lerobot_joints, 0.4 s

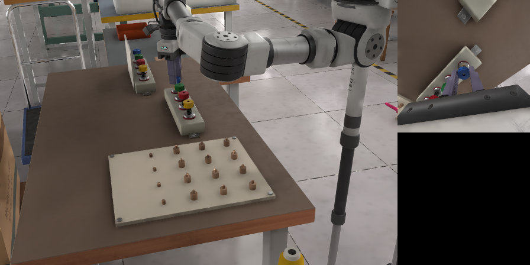R joints -16 93 80 105 84 98 126, 632 -290 67, 0 0 -100, -58 -82 0, 26. Torso joints 585. Base. Camera 862 936 527, -21 -86 -46, -97 25 -4
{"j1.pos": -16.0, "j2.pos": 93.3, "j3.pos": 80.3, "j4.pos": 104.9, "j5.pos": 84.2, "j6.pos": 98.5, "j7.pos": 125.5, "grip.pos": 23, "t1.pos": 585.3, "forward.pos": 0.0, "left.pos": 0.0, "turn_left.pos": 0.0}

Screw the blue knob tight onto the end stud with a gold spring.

{"j1.pos": -16.0, "j2.pos": 93.3, "j3.pos": 80.3, "j4.pos": 104.9, "j5.pos": 84.2, "j6.pos": 98.5, "j7.pos": 125.5, "grip.pos": 37, "t1.pos": 585.3, "forward.pos": 0.0, "left.pos": 0.0, "turn_left.pos": 0.0}
